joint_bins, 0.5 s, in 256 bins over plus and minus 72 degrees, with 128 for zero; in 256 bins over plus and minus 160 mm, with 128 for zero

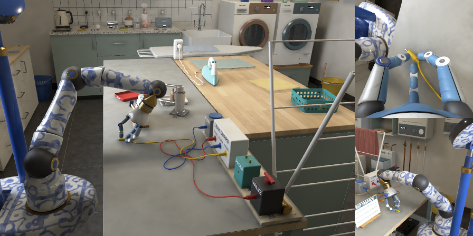R joints -71 43 -74 93 -142 -110 173, 355 188 19, -54 3 -84, 84 -3 -54, 19, tips 0 -17 147, 15 9 147, -15 9 147. Torso joints 332. Base. Camera 390 -1007 634, 14 90 -41, 99 -15 2

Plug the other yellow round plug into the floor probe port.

127 130 125 130 131 128 128 37 128 128 128 128 128 128 128 129 128 128 128 128 128
